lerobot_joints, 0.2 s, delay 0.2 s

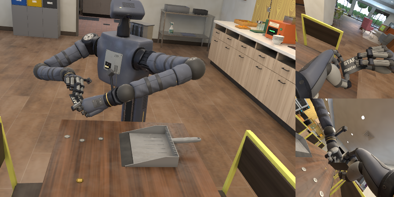R joints 59 24 -71 115 2 -26 46, 494 150 154, 54 65 -54, 10 58 81, 32, tips 15 21 124, 23 66 126, 6 69 125, -10 40 66, -22 39 60. L joints -51 112 38 112 156 -22 1, 505 191 122, -16 -79 -59, -98 17 4, 31, tips 16 -16 108, 16 -78 109, 6 -45 63, -10 -42 56, -22 -42 51. Torso joints 592. Camera 1246 1041 661, -76 -52 -39, -60 79 11
{"right_j1.pos": 58.7, "right_j2.pos": 23.8, "right_j3.pos": -71.3, "right_j4.pos": 115.4, "right_j5.pos": 1.8, "right_j6.pos": -26.0, "right_j7.pos": 45.5, "right_grip.pos": 33, "right_thumb_x.pos": 15.4, "right_thumb_y.pos": 21.2, "right_thumb_z.pos": 124.4, "right_index_x.pos": 23.4, "right_index_y.pos": 66.3, "right_index_z.pos": 125.5, "right_middle_x.pos": 6.4, "right_middle_y.pos": 69.2, "right_middle_z.pos": 125.3, "right_ring_x.pos": -10.2, "right_ring_y.pos": 39.8, "right_ring_z.pos": 65.9, "right_little_x.pos": -21.6, "right_little_y.pos": 38.9, "right_little_z.pos": 60.2, "left_j1.pos": -51.4, "left_j2.pos": 111.8, "left_j3.pos": 37.7, "left_j4.pos": 111.6, "left_j5.pos": 155.8, "left_j6.pos": -22.3, "left_j7.pos": 0.6, "left_grip.pos": 32, "left_thumb_x.pos": 16.1, "left_thumb_y.pos": -15.7, "left_thumb_z.pos": 108.0, "left_index_x.pos": 15.7, "left_index_y.pos": -78.0, "left_index_z.pos": 109.0, "left_middle_x.pos": 6.0, "left_middle_y.pos": -45.2, "left_middle_z.pos": 63.1, "left_ring_x.pos": -9.7, "left_ring_y.pos": -42.5, "left_ring_z.pos": 55.9, "left_little_x.pos": -21.8, "left_little_y.pos": -42.0, "left_little_z.pos": 50.9, "t1.pos": 592.0}

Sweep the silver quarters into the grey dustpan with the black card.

{"right_j1.pos": 58.7, "right_j2.pos": 23.8, "right_j3.pos": -71.3, "right_j4.pos": 115.4, "right_j5.pos": 1.8, "right_j6.pos": -25.9, "right_j7.pos": 45.5, "right_grip.pos": 18, "right_thumb_x.pos": 15.4, "right_thumb_y.pos": 28.5, "right_thumb_z.pos": 124.4, "right_index_x.pos": 23.5, "right_index_y.pos": 57.2, "right_index_z.pos": 125.6, "right_middle_x.pos": 6.4, "right_middle_y.pos": 61.2, "right_middle_z.pos": 125.3, "right_ring_x.pos": -10.2, "right_ring_y.pos": 39.9, "right_ring_z.pos": 65.8, "right_little_x.pos": -21.4, "right_little_y.pos": 38.9, "right_little_z.pos": 60.0, "left_j1.pos": -51.4, "left_j2.pos": 111.8, "left_j3.pos": 37.7, "left_j4.pos": 111.6, "left_j5.pos": 155.8, "left_j6.pos": -22.3, "left_j7.pos": 0.6, "left_grip.pos": 17, "left_thumb_x.pos": 15.4, "left_thumb_y.pos": -22.4, "left_thumb_z.pos": 107.3, "left_index_x.pos": 16.3, "left_index_y.pos": -71.6, "left_index_z.pos": 107.4, "left_middle_x.pos": 6.0, "left_middle_y.pos": -45.0, "left_middle_z.pos": 63.3, "left_ring_x.pos": -10.1, "left_ring_y.pos": -42.0, "left_ring_z.pos": 56.4, "left_little_x.pos": -21.5, "left_little_y.pos": -42.0, "left_little_z.pos": 50.8, "t1.pos": 592.0}
